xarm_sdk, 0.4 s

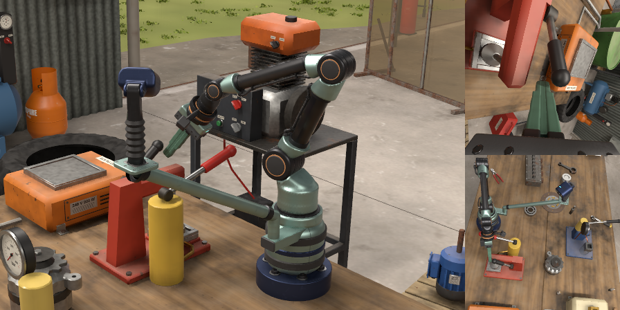R 348 86 249, 60 15 -79, 76 20 62, 0. Camera -1040 1214 924, 67 -65 -36, -69 -72 2
arm.set_servo_cartesian([347.7, 86.4, 248.5, 142.0, 0.3, 104.3])
arm.set_gripper_position(0)

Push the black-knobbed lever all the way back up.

arm.set_servo_cartesian([357.7, 123.2, 283.5, 132.0, 0.0, 109.0])
